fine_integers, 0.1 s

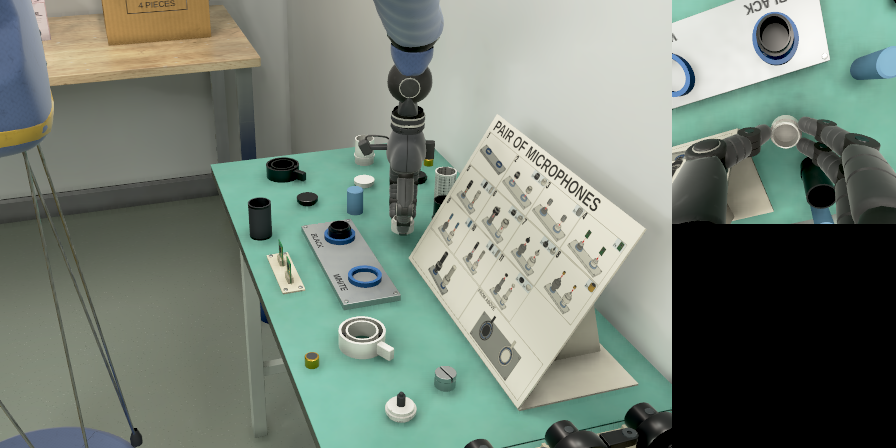R 751 -206 850, -1 1 -100, 42 91 0, 33, tips 0 -28 177, 15 28 178, -15 28 178. Base. Camera 138 -1417 1576, 32 82 -48, 93 -37 0
75147,-20585,84989,-6811,-30583,-65,3347,0,-2814,17651,1517,2753,17796,-1517,2813,17803,0,0,0

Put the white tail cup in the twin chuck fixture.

72334,-23176,86585,-6796,-30569,-65,1849,0,-1842,17349,1517,1963,17597,-1517,2065,17634,1,5,4
